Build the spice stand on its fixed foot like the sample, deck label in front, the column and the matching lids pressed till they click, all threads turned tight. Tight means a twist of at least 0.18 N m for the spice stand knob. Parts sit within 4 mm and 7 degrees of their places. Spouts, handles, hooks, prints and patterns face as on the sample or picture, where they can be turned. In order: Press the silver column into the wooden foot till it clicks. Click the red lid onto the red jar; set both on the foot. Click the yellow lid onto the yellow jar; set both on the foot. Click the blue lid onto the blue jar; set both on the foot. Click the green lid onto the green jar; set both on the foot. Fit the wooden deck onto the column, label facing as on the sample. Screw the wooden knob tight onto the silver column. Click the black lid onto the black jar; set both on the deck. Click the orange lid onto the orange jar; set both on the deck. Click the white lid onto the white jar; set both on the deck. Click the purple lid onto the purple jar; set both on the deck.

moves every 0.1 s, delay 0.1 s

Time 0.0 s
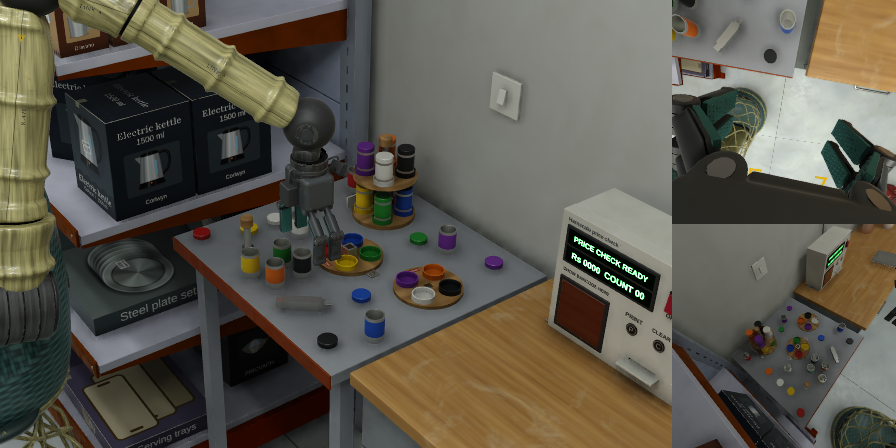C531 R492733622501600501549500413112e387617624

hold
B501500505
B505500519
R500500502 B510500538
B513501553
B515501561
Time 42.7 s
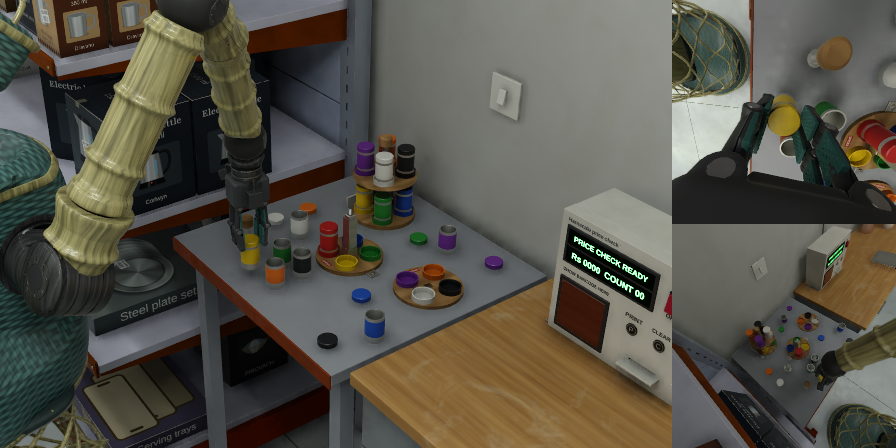C531 R458782708500600500590500544037e446628637

R511474501500503500500
R523470502500507500500
R538474505500509500500
R549482506500510500500
R555490507500510500500
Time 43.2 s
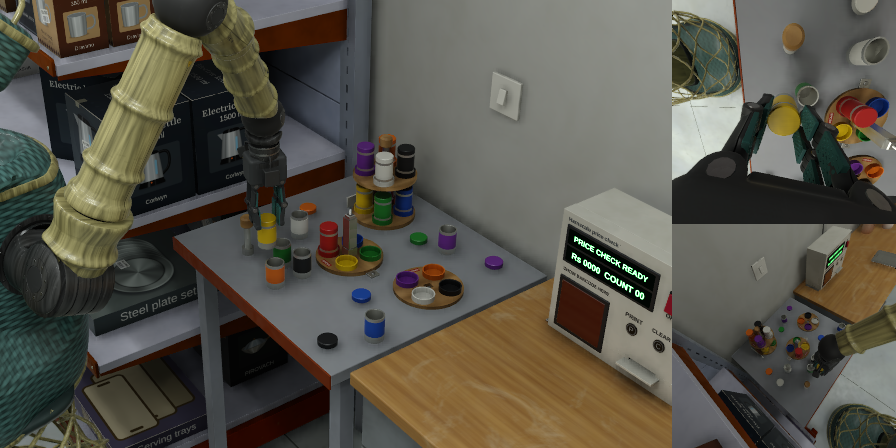C531 R470769709500600501594500535037e446626627

R556494506500510499500
R556496506500510499500
R555497506500510499500
R551503506500509499500
R543509506500508499500
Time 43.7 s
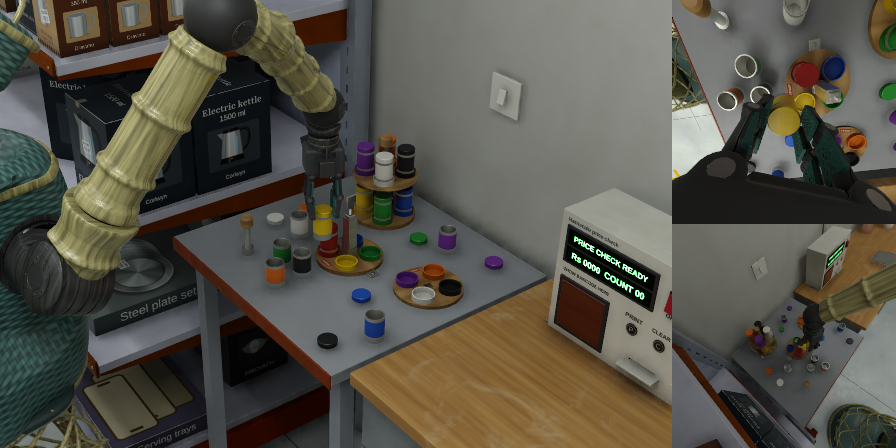C531 R500766712500600501599500517037e457632627

R527519504500505499500
R512525502
R503524500
R499518500
R499510500
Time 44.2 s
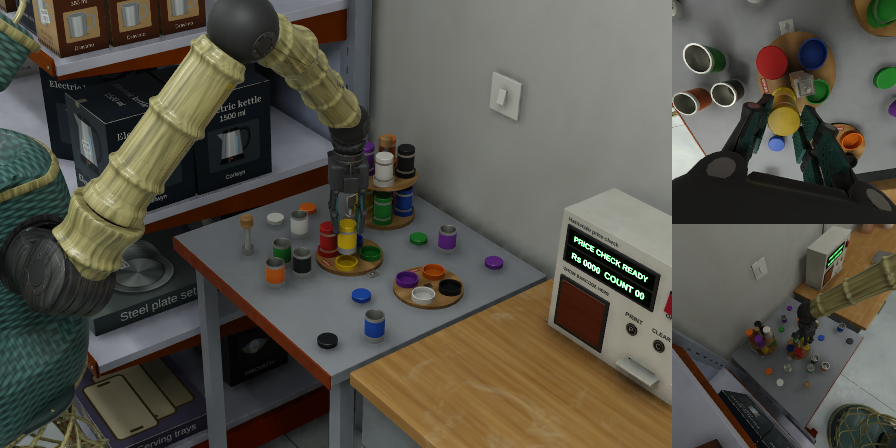C531 R510777713500600501599500511037e465639634

R499505500
hold
R499501500500501500500
hold
hold
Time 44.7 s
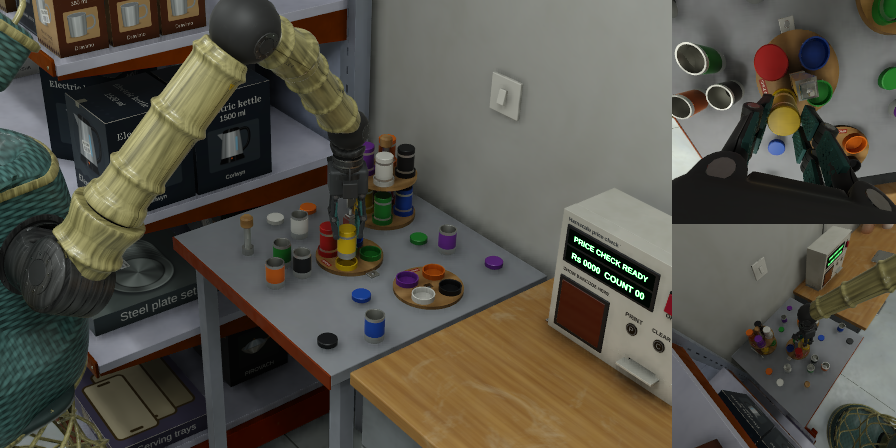C531 R510779713500600501599500510037e466640636

hold
R500503500
R500508500
R500512500
R500513500
R499510500
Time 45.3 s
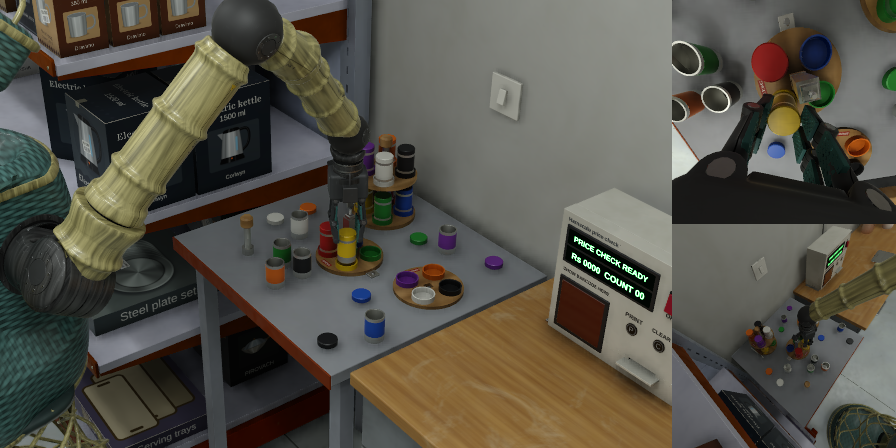C531 R510782713500600501599500510037e467642637

R499507500500500500510
R500503500500500500509
hold
hold
hold
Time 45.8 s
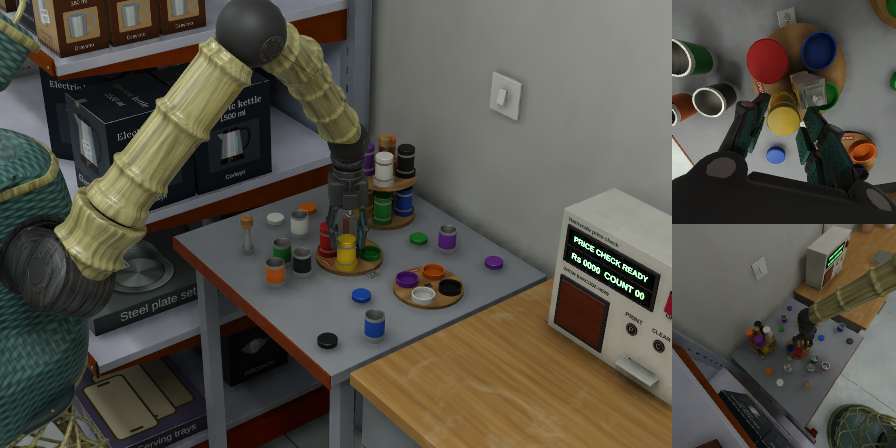C531 R510785713500600501599500510047e468643639

R499499500
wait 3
R500494500
R500487500
R500480498
R501478494500502500500
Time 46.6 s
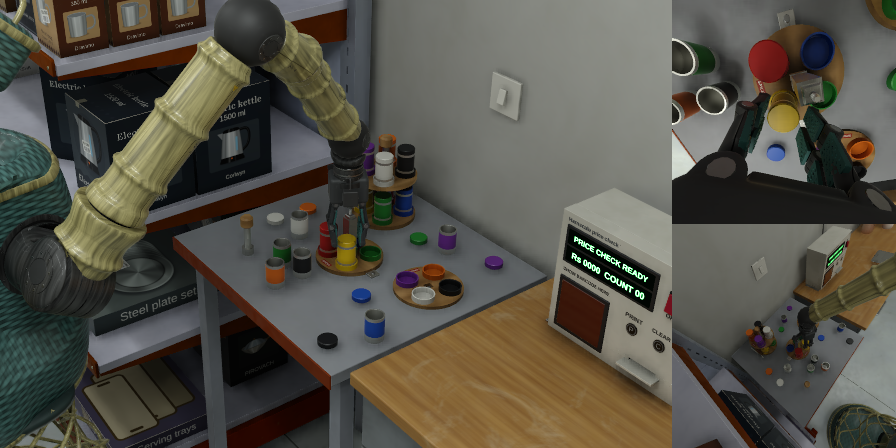C531 R510783713500600501599500510047e467642637

R504484483500506500500
R507494471500510500504
R510504460500513500500
R512511455500516500508e501497480
R511520458500517500500
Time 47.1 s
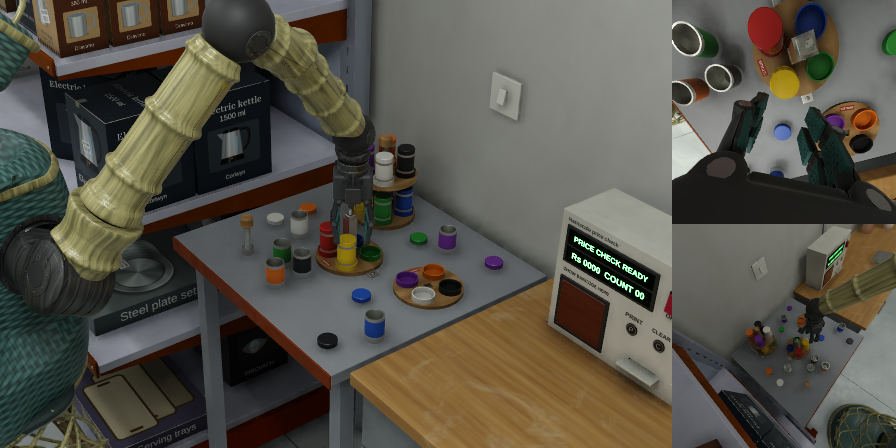C531 R513777701501600501600500497051e464637628

R509528464499516500500
R506530476499514500500
R502527488499511500500
R501520495500507500500
R500514498500503500500
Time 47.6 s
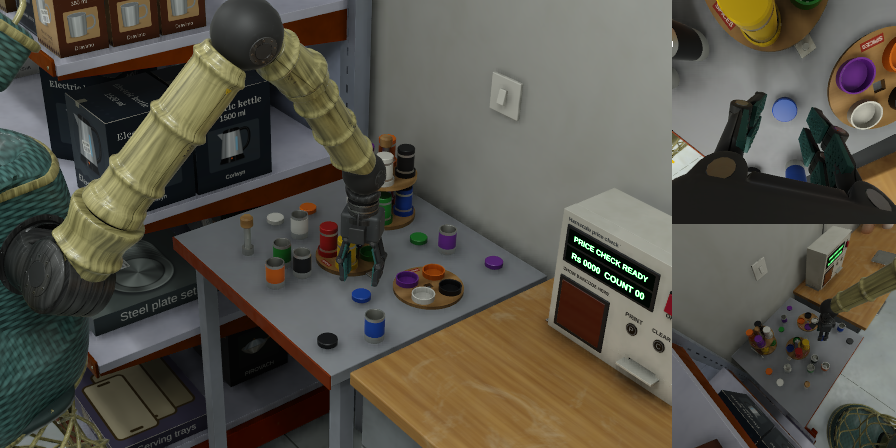C531 R518791685500600501595500470055e468640628

R500508499
R499504500
hold
hold
R500500500
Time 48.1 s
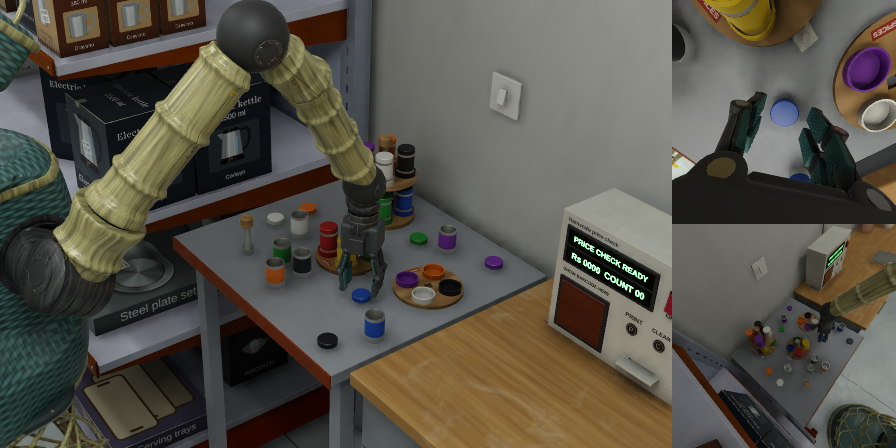C531 R518795685500600501595500467055e469642630

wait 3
R500505500
R500510500
R501513500
R500512500
R499508500
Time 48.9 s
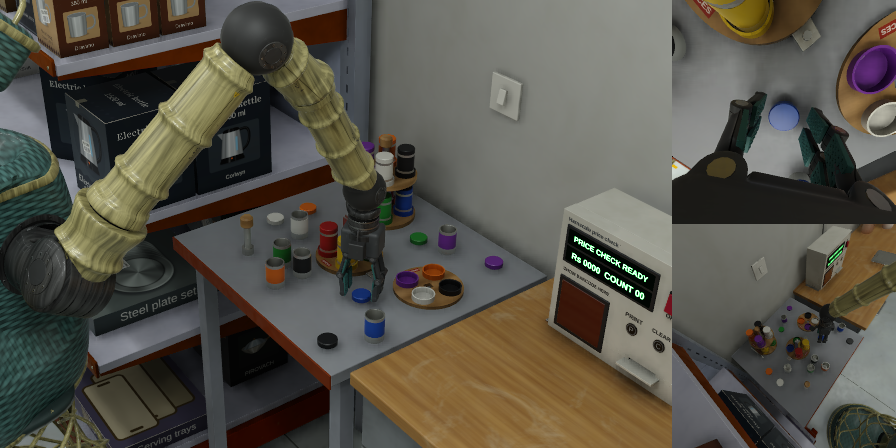C531 R518799685500600501595500468055e471644632

R500504500
hold
hold
hold
hold
R499500501
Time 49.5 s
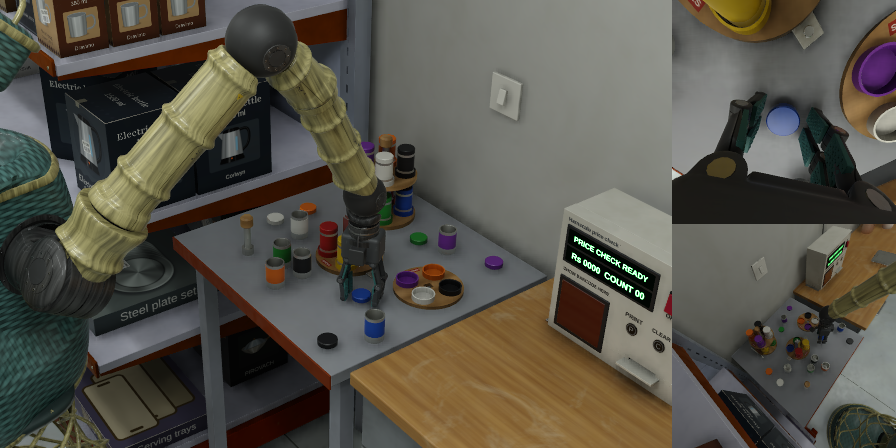C531 R518801684500600501595500468055e472645633

R499499501
hold
hold
hold
R500500500500500499460
R500500500500500499460
